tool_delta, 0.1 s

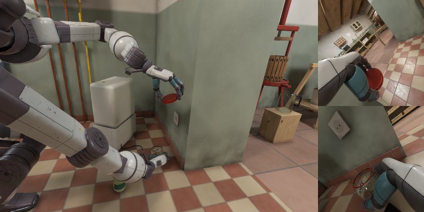R 12 758 970, -16 39 91, 98 0 17, 82, tips 22 5 153, 30 107 155, 6 108 154. L 63 245 755, 37 93 4, -87 32 38, 67, tips 23 -14 153, 31 -104 155, 5 -98 154. Camera 799, 1 36 93, 100 -3 0

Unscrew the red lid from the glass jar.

R498500500500499500501t500500500i500501500m500501500 L457519473497500496485t501471496i498522498m501507499
